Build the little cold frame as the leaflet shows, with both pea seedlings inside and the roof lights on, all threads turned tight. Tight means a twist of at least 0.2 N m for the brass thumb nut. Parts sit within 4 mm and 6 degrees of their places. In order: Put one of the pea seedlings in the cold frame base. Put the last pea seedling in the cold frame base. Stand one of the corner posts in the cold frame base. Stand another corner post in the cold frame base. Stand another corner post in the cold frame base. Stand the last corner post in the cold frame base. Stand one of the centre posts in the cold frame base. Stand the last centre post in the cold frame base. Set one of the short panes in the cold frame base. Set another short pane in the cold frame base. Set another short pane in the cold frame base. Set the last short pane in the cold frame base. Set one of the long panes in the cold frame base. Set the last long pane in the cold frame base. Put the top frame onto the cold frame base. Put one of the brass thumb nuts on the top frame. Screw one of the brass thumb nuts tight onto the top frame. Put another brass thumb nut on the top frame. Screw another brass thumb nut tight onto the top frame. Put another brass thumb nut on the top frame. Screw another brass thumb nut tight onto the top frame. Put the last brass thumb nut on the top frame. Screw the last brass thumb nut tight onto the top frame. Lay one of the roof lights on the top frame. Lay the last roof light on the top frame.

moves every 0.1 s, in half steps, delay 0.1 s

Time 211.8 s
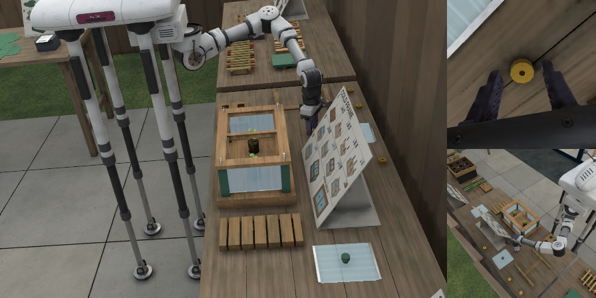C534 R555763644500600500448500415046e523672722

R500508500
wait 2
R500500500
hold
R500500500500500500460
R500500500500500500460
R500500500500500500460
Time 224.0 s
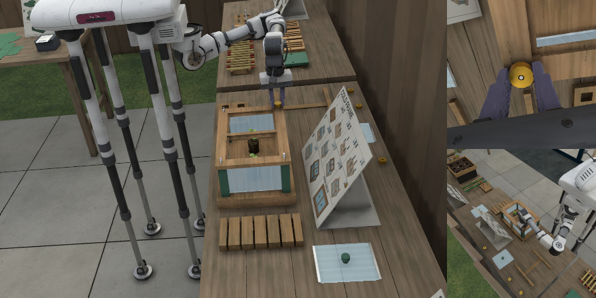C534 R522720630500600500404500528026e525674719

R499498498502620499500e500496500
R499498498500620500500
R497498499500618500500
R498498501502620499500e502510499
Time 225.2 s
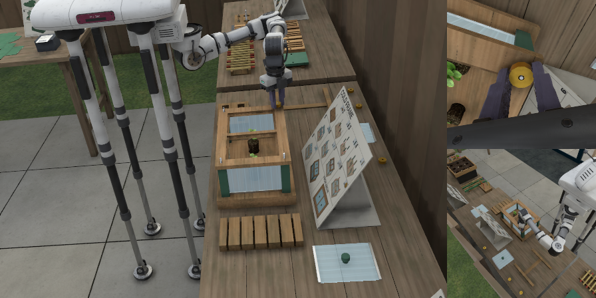C534 R522721629500600500597500523026e525676718

R499498503501528497500
hold
hold
R499498503500492500511
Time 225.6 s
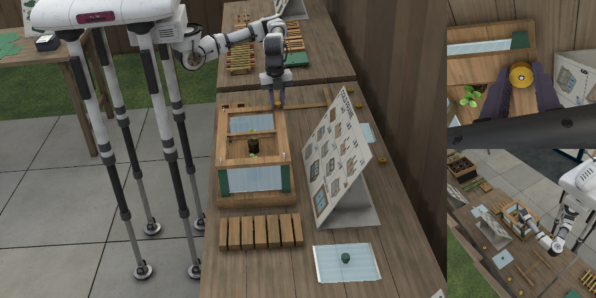C534 R522720629500600500599500511026e526677718

R499498503500480500500
R499498503500442500500
R499498503501402502500
R498498501499382503500
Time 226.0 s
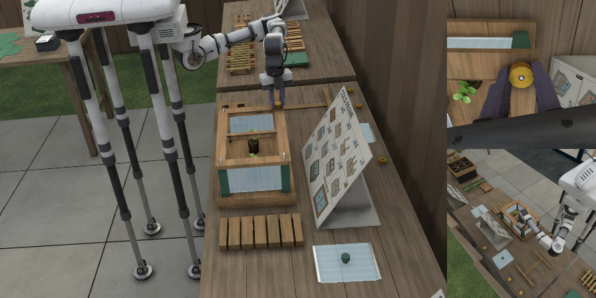C534 R522720630501600500592500539025e525674719

R500498500498378501500
R500500500498380501500
R500502500499380503500
R500500500499380503500
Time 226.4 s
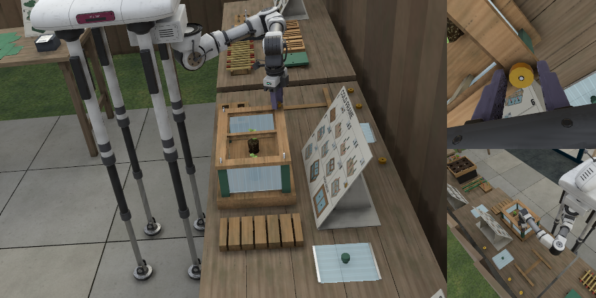C534 R522720630501600500528500596037e524668720

R500500500498380501500
R500500500498380501500
R500500500498382501500
R500500500498382501500
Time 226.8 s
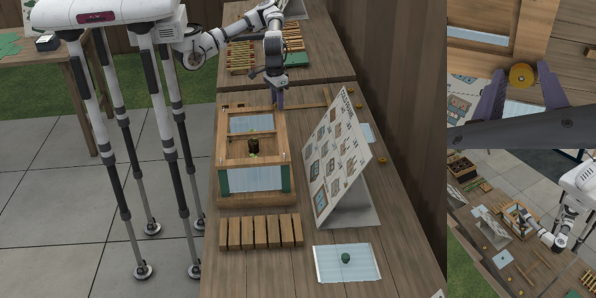C534 R522720630500600500434500575037e522661720

R500500500498380501500
R498500501499380503500e496490502
R500500500498380501500e498496501
R502500499498380501500e502506499
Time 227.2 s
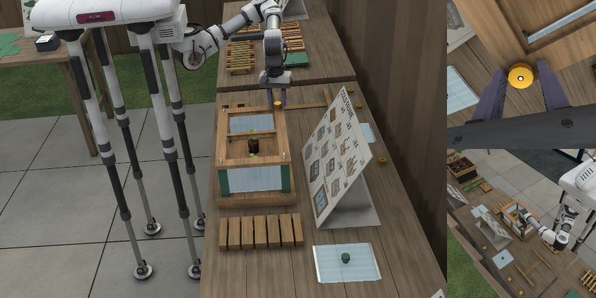C534 R522720630500600500400500508037e520657720

R500500500498380501500e500502500
R500500500498380501500e500502500
R500500500498380501500e502504499
R500500500498380501500
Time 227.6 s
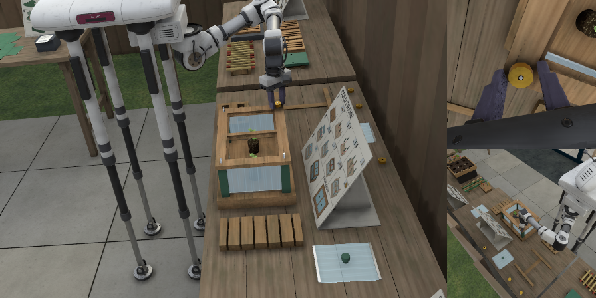C534 R522720630500600500431500428037e521657720

R500500500498382501500e500500500
R500500500500382500500e501502502
R500500500499388503500e499498498
R500500500500428500500e500500500
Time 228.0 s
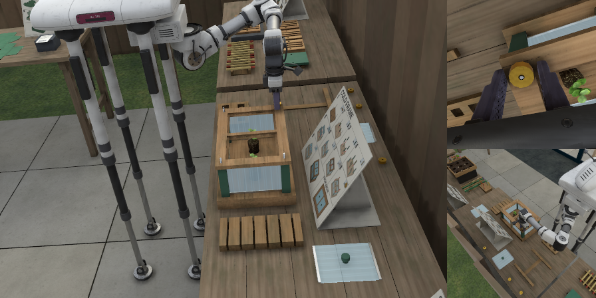C534 R522720630500600500521500402037e520656720

R500498500500474500500
hold
hold
R500500500500506500463
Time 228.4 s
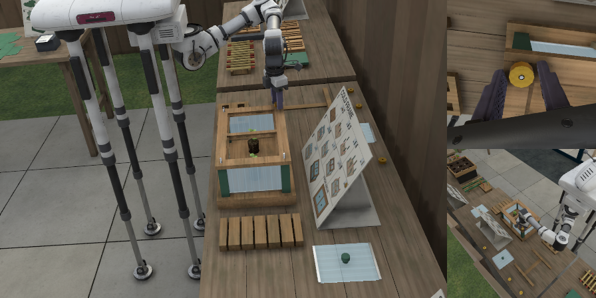C534 R522720630500600500532500405037e520657720

R500500500500518500500
R500500500500558500500
R500500500502596499500
R500500500502614499500
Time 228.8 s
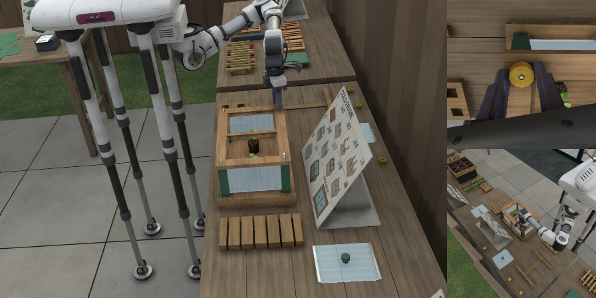C534 R522720629500600500503500400026e522660720

R500500500502618499500
R500500500501620497500
R500500500501620497500
R500500500502620499500e510538497
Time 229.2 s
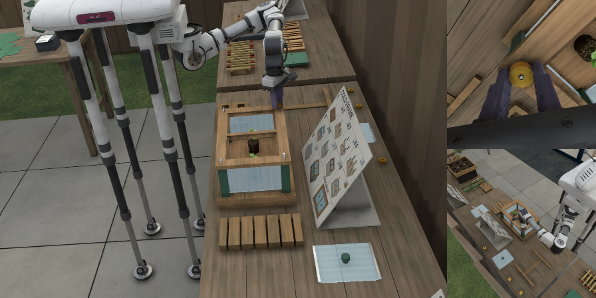C534 R522720630501600500425500434026e523667720

R500500500502620499500
R500500500502620499500
R500500500502620499500
R500500500501620497500
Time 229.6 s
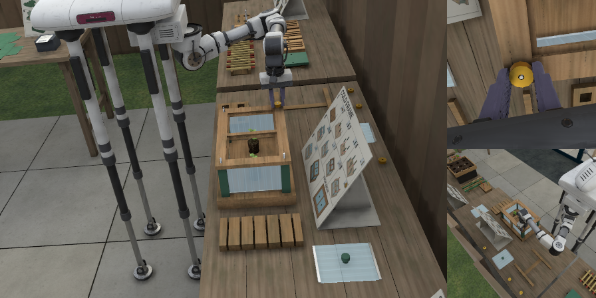C534 R522720630500600500404500527026e525674719

R499500498501620497500e501502497
R499500498502620499500e499490503
R498500501502620499500
R498500501502618499500
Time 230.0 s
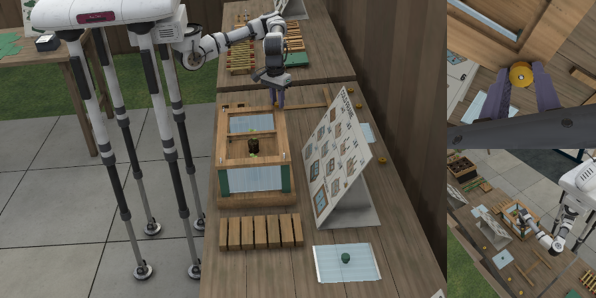C534 R522720630500600500450500587026e525675719

R498500501502620499500e498492501
R498500501502620499500
R498500501502620499500
R498500501502620499500e502510499
